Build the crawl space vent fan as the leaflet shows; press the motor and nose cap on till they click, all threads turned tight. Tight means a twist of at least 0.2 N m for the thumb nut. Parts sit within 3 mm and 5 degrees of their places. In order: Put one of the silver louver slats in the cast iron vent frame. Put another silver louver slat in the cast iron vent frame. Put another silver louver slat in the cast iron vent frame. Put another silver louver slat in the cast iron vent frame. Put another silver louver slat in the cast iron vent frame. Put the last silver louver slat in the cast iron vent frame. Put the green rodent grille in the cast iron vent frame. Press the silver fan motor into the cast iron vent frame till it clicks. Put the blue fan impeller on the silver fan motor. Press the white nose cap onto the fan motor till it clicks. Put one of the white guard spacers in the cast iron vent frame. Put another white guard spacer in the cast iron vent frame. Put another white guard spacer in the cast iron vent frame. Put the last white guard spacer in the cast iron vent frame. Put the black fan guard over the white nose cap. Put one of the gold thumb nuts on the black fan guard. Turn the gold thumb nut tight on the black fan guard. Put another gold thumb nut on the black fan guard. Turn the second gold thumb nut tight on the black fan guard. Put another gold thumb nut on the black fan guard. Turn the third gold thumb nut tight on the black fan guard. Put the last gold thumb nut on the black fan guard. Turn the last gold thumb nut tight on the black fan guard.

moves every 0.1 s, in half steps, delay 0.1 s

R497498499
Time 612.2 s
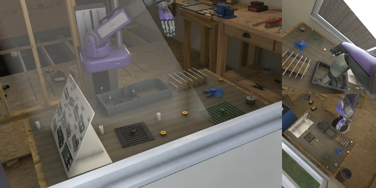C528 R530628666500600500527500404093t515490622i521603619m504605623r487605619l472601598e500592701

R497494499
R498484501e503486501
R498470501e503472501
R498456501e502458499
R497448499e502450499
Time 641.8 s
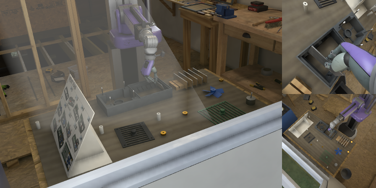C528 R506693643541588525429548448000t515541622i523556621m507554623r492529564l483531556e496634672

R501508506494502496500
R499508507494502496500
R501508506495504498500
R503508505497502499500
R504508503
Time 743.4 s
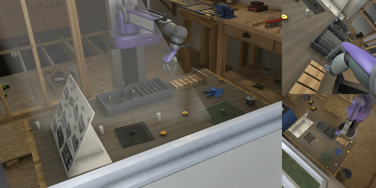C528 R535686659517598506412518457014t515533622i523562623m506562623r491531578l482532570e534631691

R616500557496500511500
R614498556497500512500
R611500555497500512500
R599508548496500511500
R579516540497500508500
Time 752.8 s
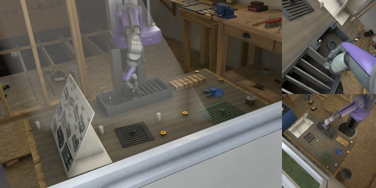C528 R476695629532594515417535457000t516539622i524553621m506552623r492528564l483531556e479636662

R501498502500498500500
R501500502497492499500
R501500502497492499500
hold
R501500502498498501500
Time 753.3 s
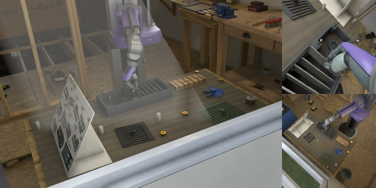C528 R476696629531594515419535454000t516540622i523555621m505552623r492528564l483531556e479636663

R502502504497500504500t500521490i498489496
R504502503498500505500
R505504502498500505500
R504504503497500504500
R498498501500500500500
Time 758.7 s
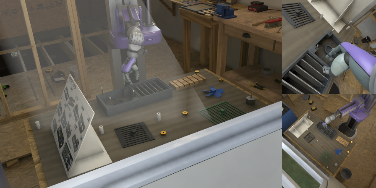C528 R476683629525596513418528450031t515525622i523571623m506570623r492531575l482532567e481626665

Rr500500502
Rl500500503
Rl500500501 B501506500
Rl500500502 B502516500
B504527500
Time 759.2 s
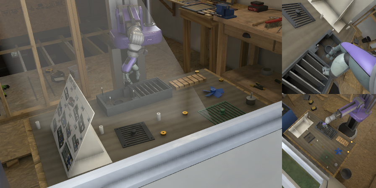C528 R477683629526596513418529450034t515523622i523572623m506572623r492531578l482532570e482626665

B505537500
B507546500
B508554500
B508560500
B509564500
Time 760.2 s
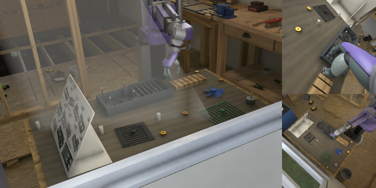C528 R537683637525596513418528450034t515523622i523572623m506572623r492531579l482532570e538626672

B506542499
B505533499
B503522500
B501511500
hold
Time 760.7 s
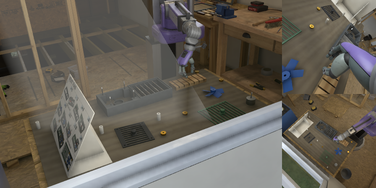C528 R555683640525596513418528450034t515523622i523572623m506572623r492531579l482532570e559626675

hold
hold
hold
hold
hold
R510498480499496503500
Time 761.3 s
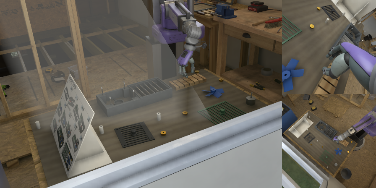C528 R555683640525596513418528450034t515523622i523572623m506572623r492531579l482532570e560626675

R526498457496492506500
R541498429495488509500
R552498410494486510500
R558496403492484511500
R559496401492484511500
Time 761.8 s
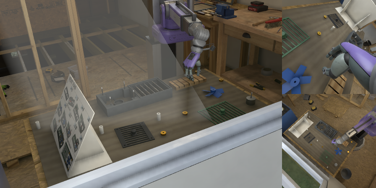C528 R563683626519598512421522443034t515523622i523572623m506572623r492531579l482532570e569627663

R557498402490484511500
R557498402490484511500
R558496403489484510500
R558498403489484510500
R555504407489484510500
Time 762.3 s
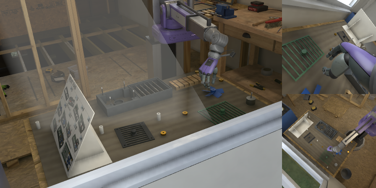C528 R579682598507600506429509431034t515523622i523572623m506572623r492531579l482532570e586629642

R548514419490486507500
R531536445494490505500
R514558473496494502500
R503562492
R498552501497500499500
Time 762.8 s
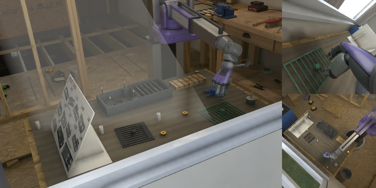C528 R590690580500600501436501423034t515523622i523572623m506572623r492531579l482532570e597637627

R499534503
R499520503
R498510501
R496504502
hold
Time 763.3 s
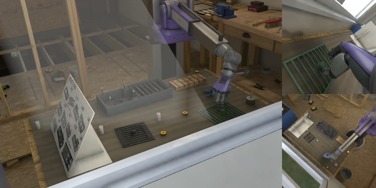C528 R590699580500600500436500423034t515523622i523572623m506572623r492531579l482532570e597645627

hold
hold
R498508501
R498518501
R498524501
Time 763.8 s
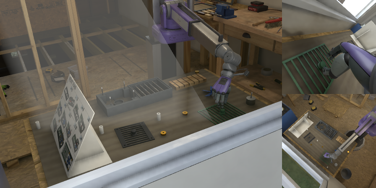C528 R589701580500600500436500423034t515523622i523572623m506572623r492531579l482532570e597646628

R496524502
R496524502
R496524502
R498520501
R498512501
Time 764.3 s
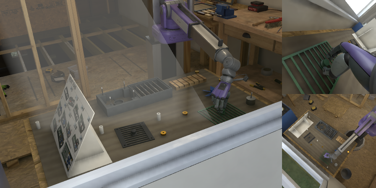C528 R589708580500600500436500423034t515523622i523572623m506572623r492531579l482532570e596653627

R498504501
hold
Rt500501500i500501500m500498500
Rt500505500i500498500m500495500
R498498501
Rm500495500
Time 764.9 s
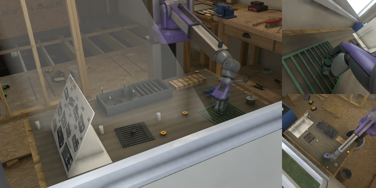C528 R589709580500600500436500423030t515525622i523571623m506569623r492531579l482532570e596654627

Rt500504500i500498500m500495500
Ri500498500m500495500
Rt500504500m500495500
Rt500499500i500498500m500495500
Ri500498500m500495500
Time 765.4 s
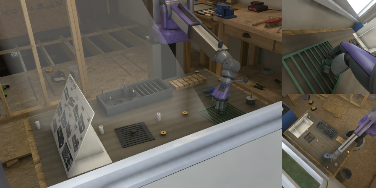C528 R589709580500600500436500423021t515529622i523568623m506562623r492531579l482532570e596654627

Rm501500500
Ri500498500m500501499
Ri500498500
hold
Ri500498500
Ri500498500
Ri500498500
Ri500497500
hold
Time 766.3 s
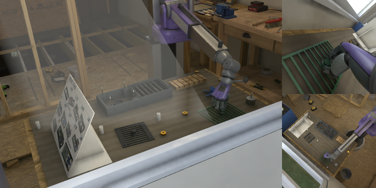C528 R589709580500600500436500423020t515527622i523564623m506562623r492531579l482532570e596654627

Rt500505499i500500499m500499500r500500499
Rt501510497i500498499m500496498r500499497l501499497
Rt501508498i500499499m500497499r500499496l501499496
Ri500497500r500499496l502499496
Rt501507498i499496499m500497499r500499496l501499496
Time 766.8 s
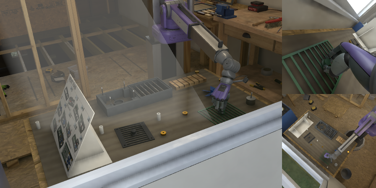C528 R589709580500600500436500423017t515530621i524564622m506561622r492530576l482532567e596654627

Rt501508498i499495499m500496499r500499496l501499496
Rr500499496l501499496
R498494501t501509497i499495499m500496498r500499496l501500496
R499472503r500499496l501500496
R499444503m500496498r500499496
R497414504r500499496l500500497
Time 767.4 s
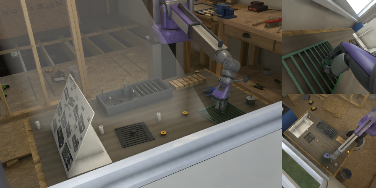C528 R589707580500600500436500423017t515530621i523564623m506561622r492529570l484531561e596653627

R491398504t500510498i499494499m500495499r500500496
R471410518t501511497i499493499m500494498
R448436534t501513496r500500497
R422468551500502500500i499492498m500493497r500500497
R406488563
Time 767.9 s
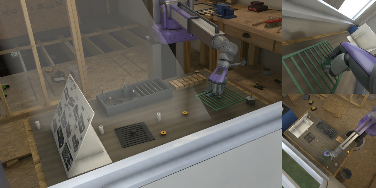C528 R583686583500600500436500423016t515530622i523563623m506561622r492528566l483531557e591634632

R399496566
R399498566i499493498r500501498
R399498566501502502500
R400498568
R400496568500502500500
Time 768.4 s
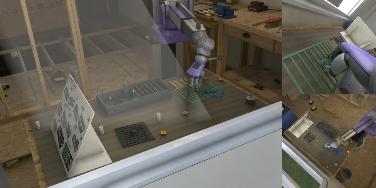C528 R557685600500600500436500424016t515530622i524563623m507560622r492528565l483531557e568633649

R401496566500502500500
R401498566
R400498568501502502500
R400496568
R399496566500502500500
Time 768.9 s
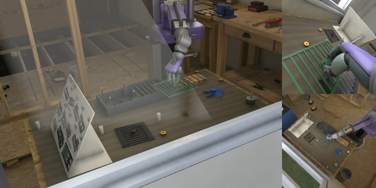C528 R530685618500600500435500424016t515530622i524563623m507560622r492529565l483531557e545633667

R401496566500502500500
R401498566
R413500560501502502500
R426506549
R453518531
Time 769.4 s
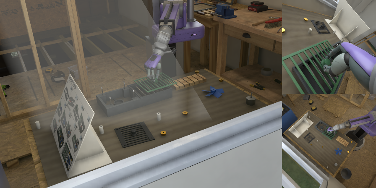C528 R503685635501600499434500425016t515530622i524563623m507560622r492529565l483531557e524633683

R477530516
R494528505
R498518501
R501510502
R501504502
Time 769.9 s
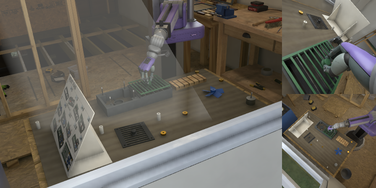C528 R497691639500600500433500425016t515530622i524563623m507560622r492529565l483531557e519638687

hold
hold
hold
hold
hold
R501498502
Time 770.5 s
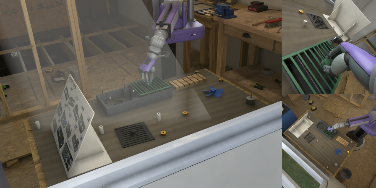C528 R497692639500600500433500426016t515530622i524563623m507560622r492529565l483531557e519639687

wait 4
R500496500501502502500
R498494501502502504500
R497492504501502506500
R497494504502502508500
Rt502514495m499493497r499500498
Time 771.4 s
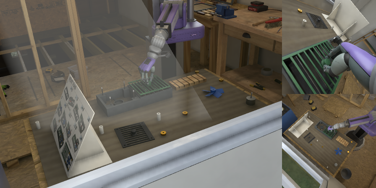C528 R496691640497600501432499426016t515530622i524563623m507560622r492529565l483531557e520638686

R500500500502500504500
R500504500
R500506500
R501504502
R503502501
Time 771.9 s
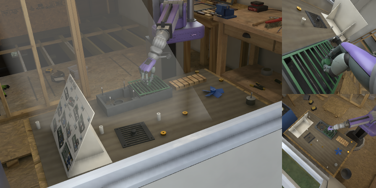C528 R496692640494600502432497427016t516531621i524563623m506560622r492529564l483531557e522639686

R506502499
R506502499499500498500
R504500500
R502502499498500496500
R500504500497500495500
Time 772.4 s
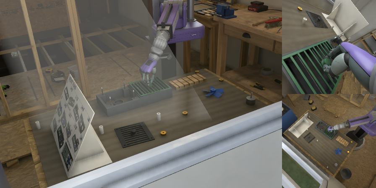C528 R497693639495600501432497427016t516531621i524563623m506560622r492529564l483531557e522640686

R501506502497500495500
R501506502497500495500
R498506501497500495500
R498506501497500495500
hold
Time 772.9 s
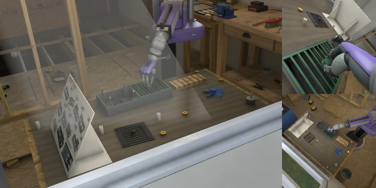C528 R497695639500600499432499427016t515531621i524564623m506560622r492529564l483531557e520641686

R500500500499500498500
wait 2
Rt501506498i499496499m500497499r500500499
R500498500t500501500i500501500m500501500r500501500l499500500
Rt500499500r499500500l499500500
R501492502r500500499l501500500
R504470500r500499500l501500500
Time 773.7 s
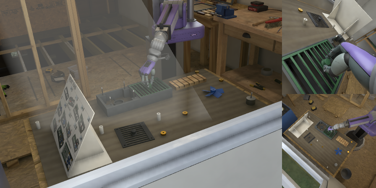C528 R497696639501600498432500427018t515530622i524565623m506561622r492529565l482530557e519642687

R512448497i500501500m500500499
R540446490t500496500i500504500m500504500
R568460480t500492500i500508500m500511500r500500503l500499505
R595478472t500489500i500511500m500514501r499502509l500501508
R609492468502498499500t500488500i500513500m500514500l500501506
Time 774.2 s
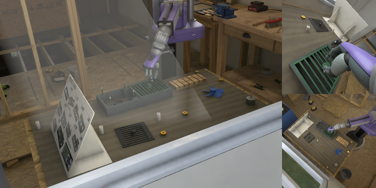C528 R505685637501600498432500427025t515526622i524568623m506566622r492528565l483530557e526633685

R615498467t500488500i500513500m500513500r500501505l500502509
R615500467500498500500t500489500i500511500m500511500r500501503l500501506
R617500466i500506500r500501503l500501506
R616498464r500501503l500501502
R616498464499498498500r500501502l500501502
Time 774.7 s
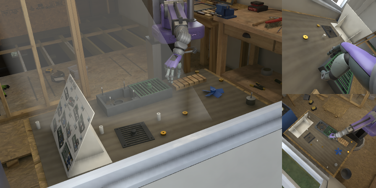C528 R536685628500600499433500426060t515510622i524586623m506585623r492530576l482531568e551633677

R614498465l500501502
R615500467501496497500
R615500467
R613498468
R613498468500498500500
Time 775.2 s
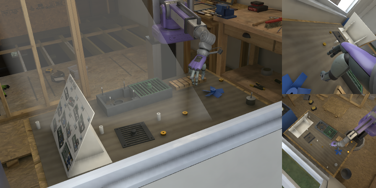C528 R568685619501600499434500425062t515509622i524586623m506586623r492531578l482532570e577633667

R614498465
R614498465
R613498468502498499500
R613498468
R614498465499498498500
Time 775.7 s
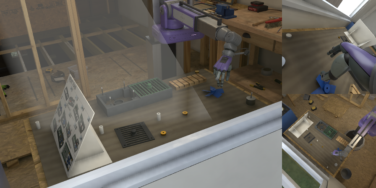C528 R600685610500600500435500424062t515509622i524586623m506586623r492531578l482532570e605633656

R612498466499498498500
R602500471
R584506475499498498500
R553520486
R523530493
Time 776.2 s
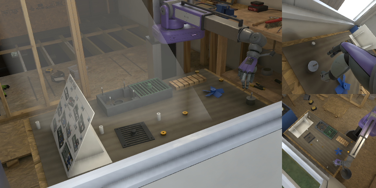C528 R629686601500600500436500423062t515509622i524586623m506586623r492531578l482532570e631634647

R506526499
R498518501
R496508502
R496504502
hold
